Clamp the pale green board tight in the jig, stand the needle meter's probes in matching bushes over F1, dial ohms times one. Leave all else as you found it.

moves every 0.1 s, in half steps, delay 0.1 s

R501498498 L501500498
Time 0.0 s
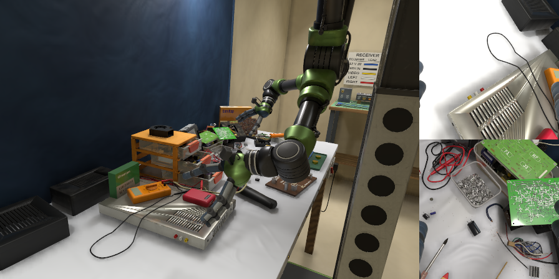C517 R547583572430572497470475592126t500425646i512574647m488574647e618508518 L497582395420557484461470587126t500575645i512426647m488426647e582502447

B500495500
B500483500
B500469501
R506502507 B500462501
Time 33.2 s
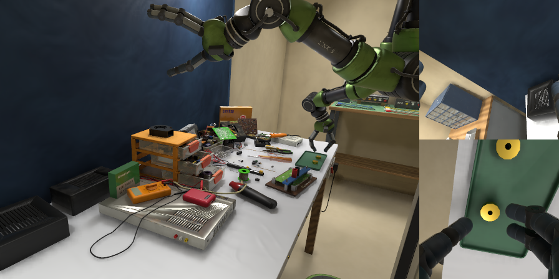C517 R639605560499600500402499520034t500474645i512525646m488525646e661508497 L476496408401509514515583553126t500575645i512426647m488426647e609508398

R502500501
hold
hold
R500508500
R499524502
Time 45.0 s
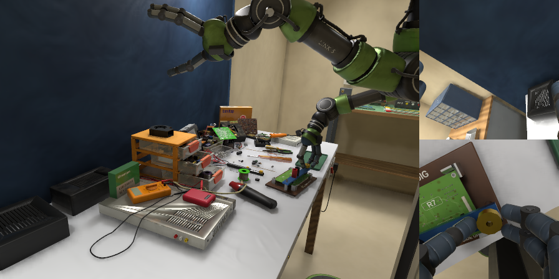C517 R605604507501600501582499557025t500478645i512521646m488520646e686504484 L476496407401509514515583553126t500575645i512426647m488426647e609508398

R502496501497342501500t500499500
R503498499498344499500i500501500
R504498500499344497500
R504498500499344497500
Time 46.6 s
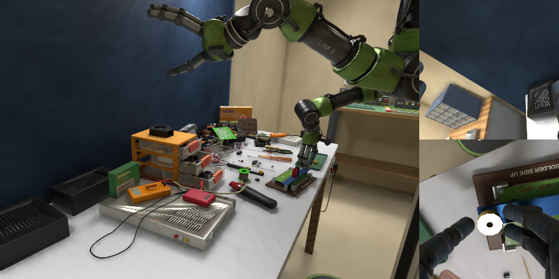C517 R605604507500600499443499418029t500476645i512522646m488522646e673507496 L476496407401509514515583553126t500575645i512426647m488426647e609508398

R500500500502342501500
R500502500501344503500
R501504498499344502500
R503504499500352504500
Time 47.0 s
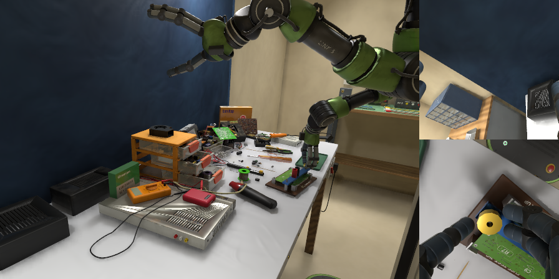C517 R605604507501600499514499401029t500476645i512522646m488522646e682505497 L476496408401509514515583553126t500575645i512426647m488426647e609508398

R501504498500374504500t500505499i500496499m500496499
R500502500500404504500t500501500i500501500m500499500
R498500499500442504500t500507498i500495499m500494499
R500500500t500499500i500501500m500501500
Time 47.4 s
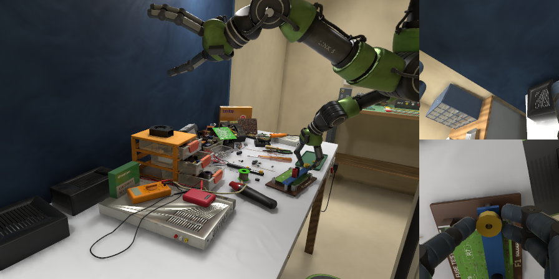C517 R605605507501600500580499439025t500478645i512521646m488520646e691503494 L476496408401509514515583553126t500575645i512426647m488426647e609508398

Rt500506498i500496499m500496499
Rt500510497i500493498m500493498
hold
Rt500496502i500503502m500501502
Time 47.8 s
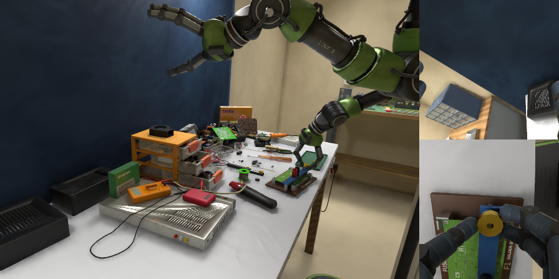C517 R605605507500600500584500446018t500482644i512518645m488517645e692503494 L476496408401509514515583553126t500575645i512426647m488426647e609508398

Rt500503499i500498500m500498500
Rt500515494i500488496m500488496
Rt500527486i500479491m500479490
Rm500481491
R503500499500516500500t500525488i500482493m500482492
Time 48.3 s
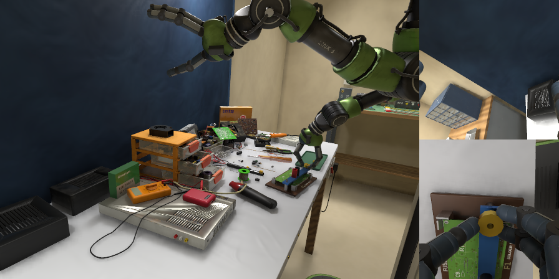C517 R605605507500600500584500446014t500483644i512515645m488514645e692503494 L476496408401509514515583553126t500575645i512426647m488426647e609508398

R504498500500540500500t500523489i500483493m500483493
R504498500500576500500
R504498500500610500500t500522490i500484494m500484494
R504498502500636500500
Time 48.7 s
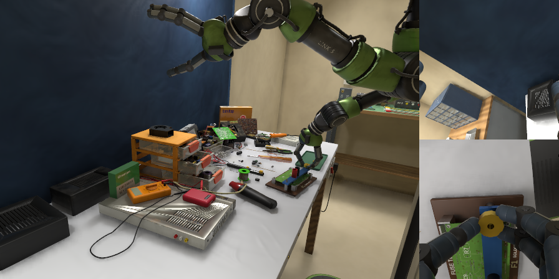C517 R605605507500600499574499433013t500484643i512515645m488514645e691503495 L476496408401509514515583553126t500575645i512426647m488426647e609508398

R504498502503648499500
R504498500503654499500t500521490i500485494m500485493
R504498500503654499500t500520491
R503498497501656498500
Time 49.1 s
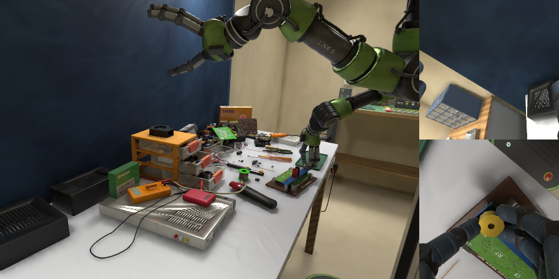C517 R605605507499600499509499400013t500484643i512515645m488514645e681506497 L476496408401509514515583553126t500575645i512426647m488426647e609508398

R503498497501654498500i500485494m500485494
R503498497500654496500
R503498497500654496500
R502498496500654496500
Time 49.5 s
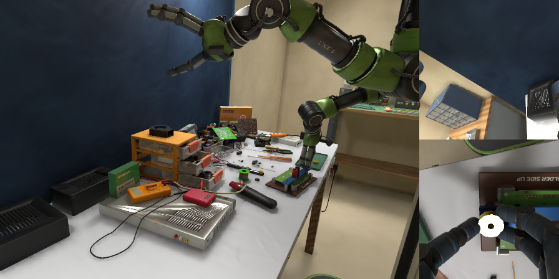C517 R605605507499600499425499434013t500484643i512515645m488514645e667507495 L476496408401509514515583553126t500575645i512426647m488426647e609508398

R502498496499656497500
R502498496499656497500
R500498496499656497500
R499498497499654497500t500519492i500486495m500486494
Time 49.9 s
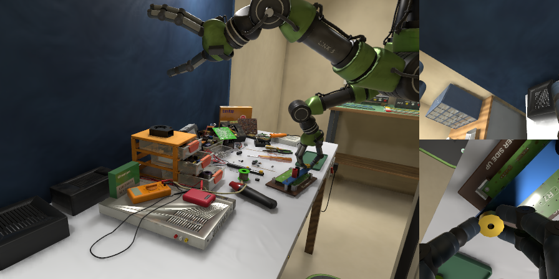C517 R606605507499600500401499511013t500484643i512515645m488514645e663508495 L476496408401509514515583553126t500575645i512426647m488426647e609508398

R499498497498654499500
R499498497498654499500
R499498497498654499500
R498498499498654499500
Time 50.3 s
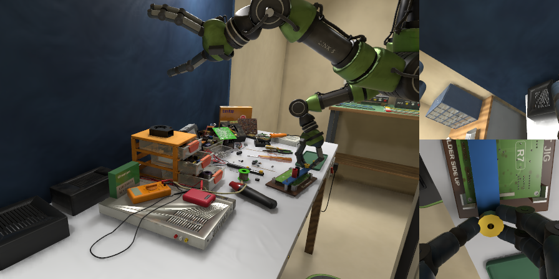C517 R606605507500600501433499575014t500484644i512515645m488514645e665508494 L476496408401509514515583553126t500575645i512426647m488426647e609508398

R498498499498652499500t500518492i500487495
R498498499499652502500m500487495
R498500499499652502500
R498498499499654502500
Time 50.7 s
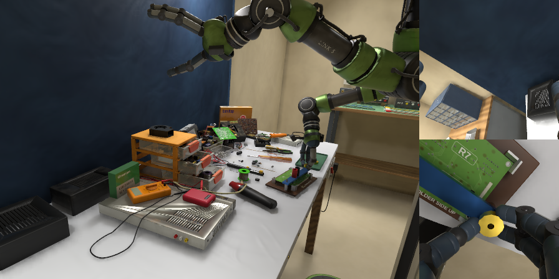C517 R605605506501600500510500599014t500484644i512515645m488514645e673507489 L476496408401509514515583553126t500575645i512426647m488426647e609508398

R499498502500654500500
R499498502500646500500
R501500503502634501500
R501500503501608503500
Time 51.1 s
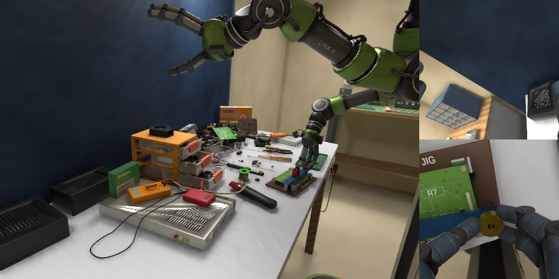C517 R605605507502600500580499560014t500484644i512515645m488514645e684504484 L476496407401509514515583553126t500575645i512426647m488426647e609508398

R500498500500568504500
R500498500500534504500
hold
hold
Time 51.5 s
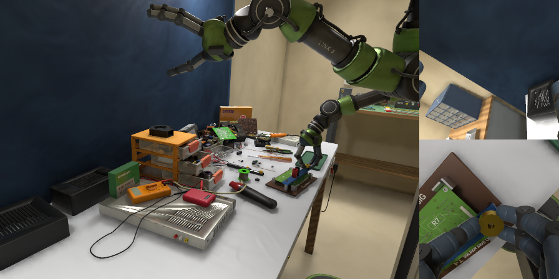C517 R605605507500600499599500517014t500484644i512516645m488514646e690503485 L476496407401509514515583553126t500575645i512426647m488426647e609508398

Rt500517493
hold
Rt500514495i500489496m500489496
Rt500505499i500496499m500496499
Rt500499500i500501500m500501500
R502500501t500498500i500502500m500502500
hold
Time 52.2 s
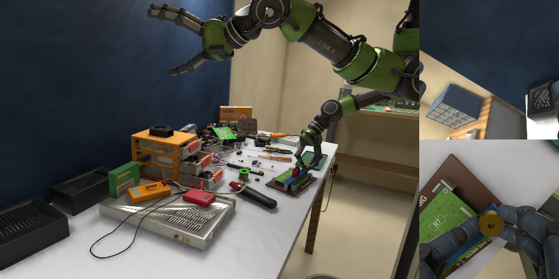C517 R605605507500600500599500515018t500482644i512518646m488517646e690503485 L476496408401509514515583553126t500575645i512426647m488426647e609508398

hold
R502500501500498500500t500498500i500502500m500501500
R503498499500476500500m500501500
R503494499500446500500
R503492499500406500500t500501500
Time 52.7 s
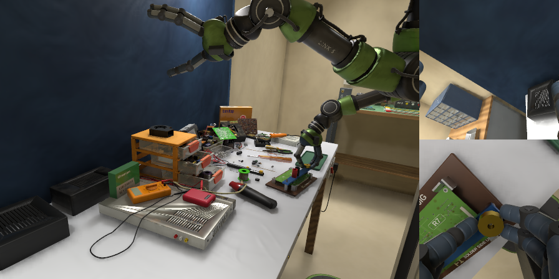C517 R605605507500600500598500521021t500480644i512519646m488518646e690503485 L476496407401509514515583553126t500575645i512426647m488426647e609508398

R501492498500376500500t500500499i500501500m500503500
R501494498499356502500t500501500
R501494498497346501500t500501500
R501496498497344501500t500499500
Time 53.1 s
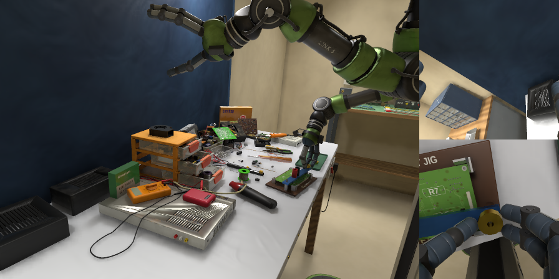C517 R605604507500600501557499582023t500480644i512520646m488520646e681505485 L476496407401509514515583553126t500575645i512426647m488426647e609508398

R503496499498342499500t500498501i500501500m500501500
R504498500498342499500t500497501m500501500
R504498502499342497500t500497501i500502500m500501500
R504498500499342497500i500501501
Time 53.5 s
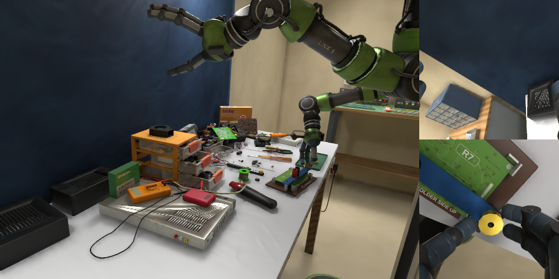C517 R605604506498600500486499599026t500478645i512521646m488521646e673507490 L476496408401509514515583553126t500575645i512426647m488426647e609508398

R504498500501344498500i500501501
R504498500501344498500m500501500
R504498502501344498500
R501498503501342498500
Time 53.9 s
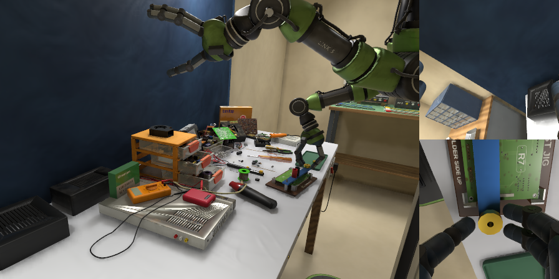C517 R605604507499600500411499546028t500477645i512522647m488522646e664508495 L476496408401509514515583553126t500575645i512426647m488426647e609508398

R502498501501342498500
R502498501501342498500
R502498501503344499500
R502498501502344501500
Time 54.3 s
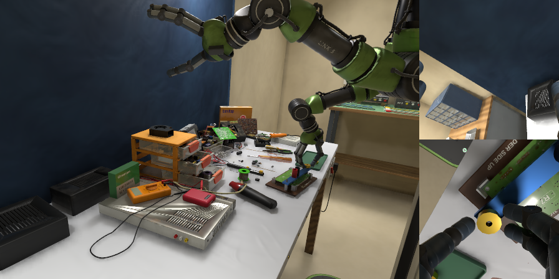C517 R605604507499600499407499463028t500477645i512522647m488523646e665508495 L476496407401509514515583553126t500575645i512426647m488426647e609508398

R502498501502344501500
R502498501502344501500
R502500501502342501500
R502500501502342501500
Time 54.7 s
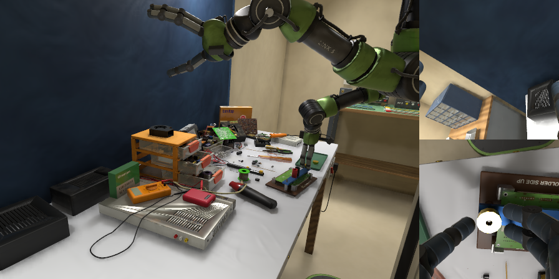C517 R605604507500600499456499410028t500477645i512522647m488523646e672507496 L476496407401509514515583553126t500575645i512426647m488426647e609508398

R502502501502342501500
R500502500501344503500
R501504498499346502500t500502501i500498500m500498501
R501504498498366504500t500503500i500497499m500498500
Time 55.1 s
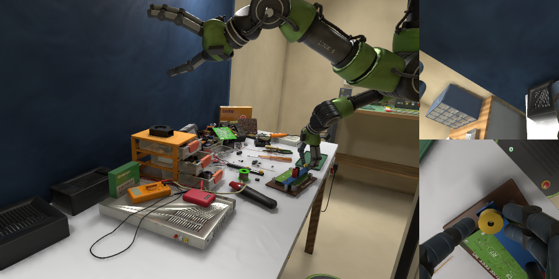C517 R605604507502600499549499413028t500477645i512522647m488522646e687504497 L476496408401509514515583553126t500575645i512426647m488426647e609508398

R501502498500394504500t500501500i500498500
R500502500500432504500m500499500
R500500500500464504500
hold
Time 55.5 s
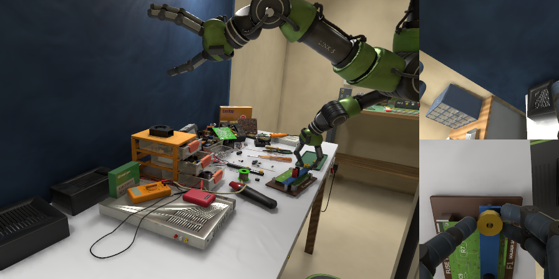C517 R605605507501600500584499445025t500478645i512520647m488521647e692503494 L476496407401509514515583553126t500575645i512426647m488426647e609508398

hold
hold
hold
Rt500504500i500495500m500495500
hold
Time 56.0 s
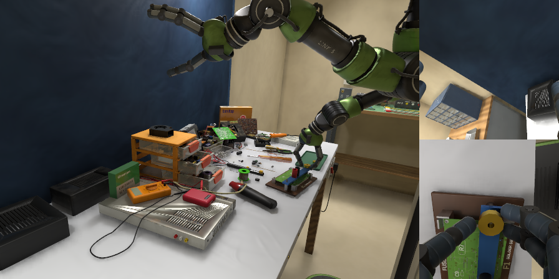C517 R605605507500600500585500447025t500478645i512520647m488521647e692503493 L476496408401509514515583553126t500575645i512426647m488426647e609508398

Rt500504500m500495500
Rt500501499i500498499m500499499
Rt500505498i500495498m500496498
Rt500509496i500492497m500493497
R502500501500510500500t500510496i500491497m500492497
R502498501500532500500t500511496i500490496m500491497
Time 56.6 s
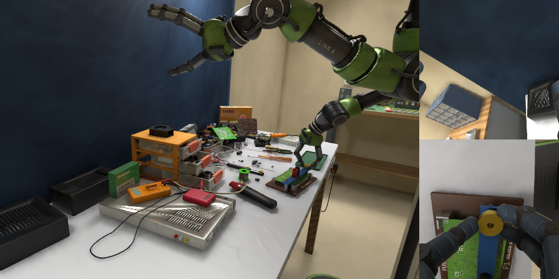C517 R605605507500600500584500446016t500483644i512516646m488516646e692503494 L476496408401509514515583553126t500575645i512426647m488426647e609508398

R502498501500564500500t500511496
R502498501500600500500t500513495i500489496m500491497
R502498501500628500500m500491497
R502498501503646499500t500515494i500488495m500490496
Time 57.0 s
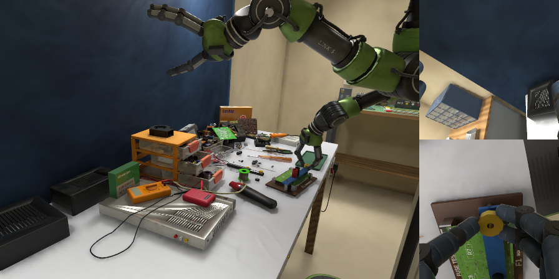C517 R605605507500600499561499421015t500483644i512515646m488515646e688504497 L476496408401509514515583553126t500575645i512426647m488426647e609508398

R502498501503652499500t500516493i500487495m500489496
R503498499503654499500t500516494
R503498499501654498500t500515494
R503498499499654497500i500488495
